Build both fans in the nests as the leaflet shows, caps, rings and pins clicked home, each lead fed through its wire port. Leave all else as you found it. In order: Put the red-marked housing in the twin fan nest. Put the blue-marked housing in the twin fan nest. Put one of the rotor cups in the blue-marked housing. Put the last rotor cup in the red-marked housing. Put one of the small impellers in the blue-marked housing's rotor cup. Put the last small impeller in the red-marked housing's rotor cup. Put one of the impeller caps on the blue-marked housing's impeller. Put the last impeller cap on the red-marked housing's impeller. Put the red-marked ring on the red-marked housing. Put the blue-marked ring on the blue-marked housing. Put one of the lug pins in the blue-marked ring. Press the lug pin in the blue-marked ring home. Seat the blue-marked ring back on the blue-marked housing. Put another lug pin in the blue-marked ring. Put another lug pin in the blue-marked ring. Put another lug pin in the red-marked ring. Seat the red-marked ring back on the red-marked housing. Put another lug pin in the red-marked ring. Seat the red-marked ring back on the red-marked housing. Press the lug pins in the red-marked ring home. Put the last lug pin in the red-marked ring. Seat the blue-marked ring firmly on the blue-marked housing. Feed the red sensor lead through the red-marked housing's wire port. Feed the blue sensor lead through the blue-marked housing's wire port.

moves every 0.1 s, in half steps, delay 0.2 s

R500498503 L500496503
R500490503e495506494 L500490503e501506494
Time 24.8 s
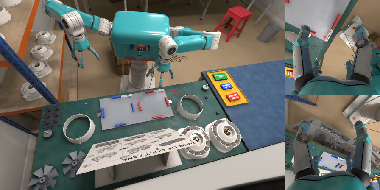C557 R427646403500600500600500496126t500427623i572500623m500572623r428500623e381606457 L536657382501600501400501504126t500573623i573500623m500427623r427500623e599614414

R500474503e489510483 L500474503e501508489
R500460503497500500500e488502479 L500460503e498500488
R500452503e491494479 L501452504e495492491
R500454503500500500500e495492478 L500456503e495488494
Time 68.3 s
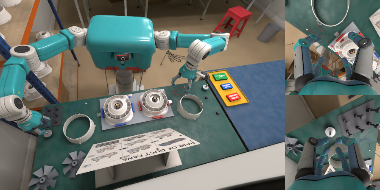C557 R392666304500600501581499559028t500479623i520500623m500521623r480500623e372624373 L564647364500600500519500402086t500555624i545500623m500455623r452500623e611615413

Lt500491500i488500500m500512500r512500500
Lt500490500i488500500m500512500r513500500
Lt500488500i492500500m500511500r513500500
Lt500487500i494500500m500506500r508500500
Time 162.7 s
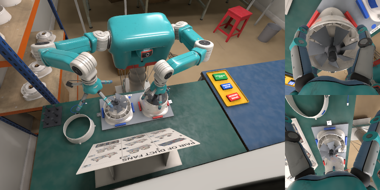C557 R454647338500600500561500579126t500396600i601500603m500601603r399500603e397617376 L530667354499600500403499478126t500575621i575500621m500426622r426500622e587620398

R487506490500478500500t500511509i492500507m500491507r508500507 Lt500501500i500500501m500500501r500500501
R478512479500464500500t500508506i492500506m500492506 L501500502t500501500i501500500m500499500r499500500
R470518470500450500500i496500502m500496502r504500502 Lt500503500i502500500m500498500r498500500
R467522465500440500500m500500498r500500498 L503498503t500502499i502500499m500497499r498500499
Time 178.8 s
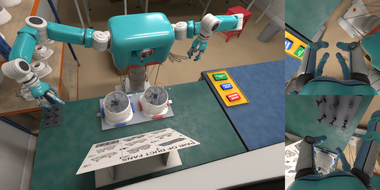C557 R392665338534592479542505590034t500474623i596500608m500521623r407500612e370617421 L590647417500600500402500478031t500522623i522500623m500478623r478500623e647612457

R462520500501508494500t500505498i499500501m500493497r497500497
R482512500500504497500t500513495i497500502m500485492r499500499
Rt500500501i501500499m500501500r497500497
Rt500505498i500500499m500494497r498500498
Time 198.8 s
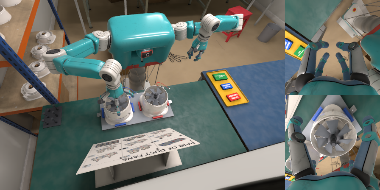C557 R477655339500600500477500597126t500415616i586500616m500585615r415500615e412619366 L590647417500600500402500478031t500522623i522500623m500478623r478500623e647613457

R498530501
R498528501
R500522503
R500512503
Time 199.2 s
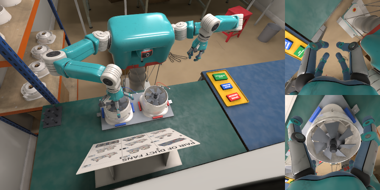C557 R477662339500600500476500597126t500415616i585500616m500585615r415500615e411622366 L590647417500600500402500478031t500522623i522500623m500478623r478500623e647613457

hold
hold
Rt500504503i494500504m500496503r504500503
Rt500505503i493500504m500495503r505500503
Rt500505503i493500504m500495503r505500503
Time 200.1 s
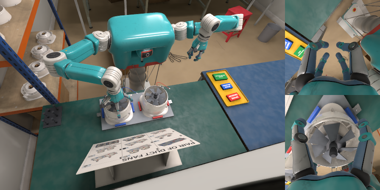C557 R476665339500600500477500597126t500421620i578500620m500580619r421500619e410623366 L590647417500600500402500478031t500522623i522500623m500478623r478500623e647613457

Rt500503502m500502499r501500500
Rt500503502
Rt500503502
Rt500503501i491500504m500491504r511500505
Rt500504501i489500504m500489505r512500505
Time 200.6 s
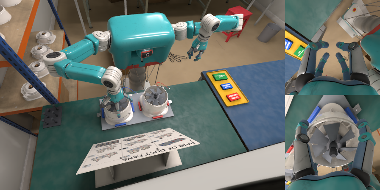C557 R477665339500600500477500597126t500425622i578500620m500581618r422500620e410623366 L590647417500600500402500478031t500522623i522500623m500478623r478500623e647613457

Rt500504501
Rt500504501r510500504
R498502501t500505502i490500504m500490504r512500505
R498508501t500506502i488500505m500488505r514500505
R498514501t500507502i486500505m500487505r515500505
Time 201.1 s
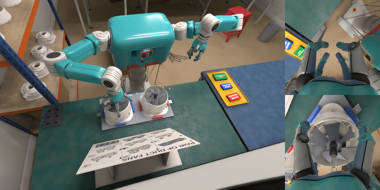C557 R477665339500600500477500597126t500427622i575500621m500578620r425500621e410623366 L590647417500600500402500478031t500522623i522500623m500478623r478500623e647613457

R498520501t500508502i484500505m500485505r517500505
R497524503t500509503i482500506m500483506r518500506
R497524503t500510503i481500506m500481507r521500506
Rt500511503i479500506m500479507r522500506
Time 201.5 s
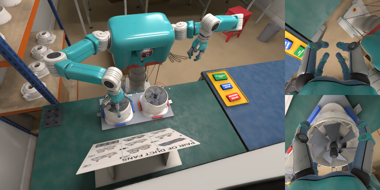C557 R477666339500600500477500597126t500427622i576500621m500578619r426500622e410624365 L590647417500600500402500478031t500522623i522500623m500478623r478500623e647613457

Rt500512504i477500507m500477508r524500507
R497520503t500513504i475500507m500476508r526500507
R497504503t500514504i473500507m500474508r527500507
R497488503t500515504i472500507m500473508r529500507
R497486503t500517504i470500507m500472507r531500506
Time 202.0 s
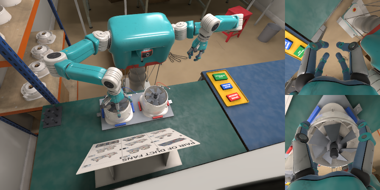C557 R477666339500600500477500597126t500428623i576500621m500578620r426500622e410624365 L590648417500600500402500478031t500522623i522500623m500478623r478500623e647613457

Rt500518504i469500507m500470507r532500506
R500498503t500519505i467500507m500468508r534500507
R498504501t500520505i465500507m500467508r535500506
R498502501t500521505i464500507m500465508r537500506
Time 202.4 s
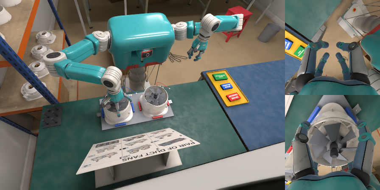C557 R476665339500600500477500597126t500428623i575500621m500577620r426500622e410623366 L590647417500600500402500478031t500522623i522500623m500478623r478500623e647613457

Rt500522505i462500507m500463508r539500506
Rt500523504i461500506m500462507r541500505
hold
hold
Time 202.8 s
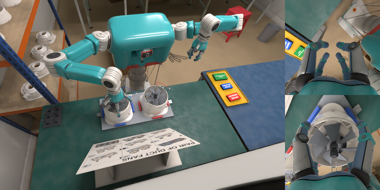C557 R477665339500600500477500597126t500428623i575500621m500577620r426500622e410624365 L590647417500600500402500478031t500522623i522500623m500478623r478500623e647613457

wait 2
Rt500517504i470500506m500471507r531500506
R500498503t500506502i490500504m500491504r510500504
R500496503t500499500i501500500m500501500r499500500
R498494501t500498500i502500500m500502499r498500500
R498492501t500497499i503500499m500503498r497500499
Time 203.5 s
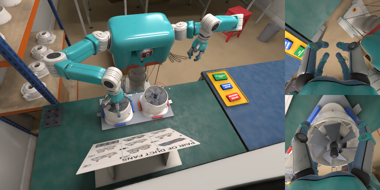C557 R477665339500600500477500597126t500427622i576500621m500578620r426500622e410624365 L590647417500600500402500478031t500522623i522500623m500478623r478500623e647613457

R498488501t500497498i503500498m500503497r497500498
R500472503t500489493i509500494m500512492r490500493
R500454503i508500495m500509494r491500494
R500448503i505500497m500505497r494500496
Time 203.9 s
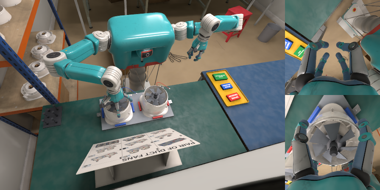C557 R476664339500600500477500597126t500424621i579500619m500581617r422500620e410623366 L590647417500600500402500478031t500522623i522500623m500478623r478500623e647613457

R498452501m500499501
R500470500m500496503
Rm500497502
hold
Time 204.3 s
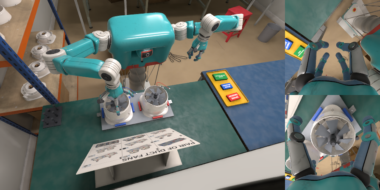C557 R476654339500600500477500597126t500414615i586500616m500588613r415500616e411619366 L590647417500600500402500478031t500522623i522500623m500478623r478500623e647613457

hold
Rt500501501m500499501
Rt500504503i503500498m500496503r497500498
Rt500508506i507500496m500492506r495500497
Rt500511507m500489507r493500496
Rt500509505i508500495m500490505
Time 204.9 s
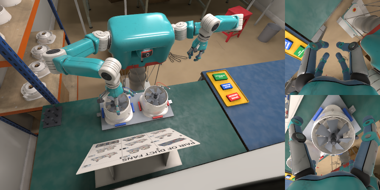C557 R477653339500600500477500597126t500416617i587500615m500584617r414500615e412619366 L590647417500600500402500478031t500522623i522500623m500478623r478500623e647613457

Rr496500498
Rr496500497
Ri501500499m500499501
hold
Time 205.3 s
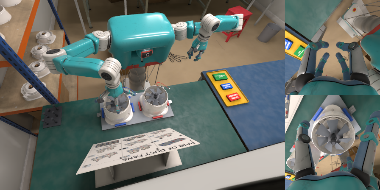C557 R477653339500600500477500597126t500427623i595500609m500573622r406500611e412619366 L590647417500600500402500478031t500522623i522500623m500478623r478500623e647613457

R490498500499500498500t500509500m500490500
R470500498499504496500t500512500m500487500
R447502495498508494500t500512500m500489500
R423504491497512490500t500509500m500489500e427498544
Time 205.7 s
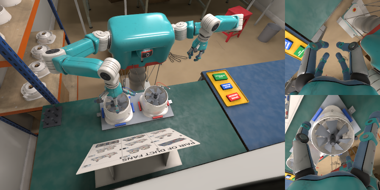C557 R475654339501600500477501597122t500432623i595500610m500567624r406500610e411619366 L590648417500600500402500478031t500522623i522500623m500478623r478500623e647613457

R407508491497514487500t500507500m500488500e415504557
R399508490497516487500t500505500m500489500e417504565
R395510488499516486500t500505500m500489500e423504570
R397510488499516486500t500506500m500489500
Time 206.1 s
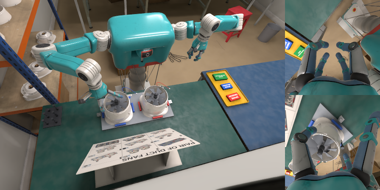C557 R457655337509600497486504599095t500444623i595500610m500553623r406500610e396620375 L590647417500600500402500478031t500522623i522500623m500478623r478500623e647612457

R395510488499516486500t500507500m500488500
R397510488499516486500t500508500m500488500
R397510488499516486500t500508500m500488500
R397512488499516486500t500508500m500487500
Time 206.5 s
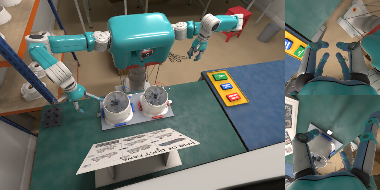C557 R434658334520598494499506600076t500451623i595500610m500540623r406500610e381620391 L590647417500600500402500478031t500522623i522500623m500478623r478500623e647613457

R396512487500516484500t500511500m500487500
R396514487500516484500t500512500m500487500
R397516488501516486500t500512500m500494500
R397516488501514486500t500513499m500494499
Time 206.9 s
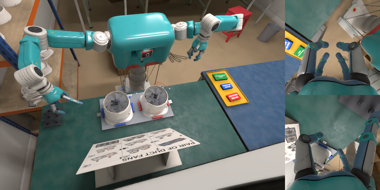C557 R411662331531595491513505599050t500463624i595500610m500526624r406500610e375619404 L590647417500600500402500478031t500522623i522500623m500478623r478500623e647613457

R399518487500514484500t500513500
R406522489501514486500t500505498i501500499m500490496
R424524489503512487500t500502500m500499500
R451524494501508492500t500504498m500496498
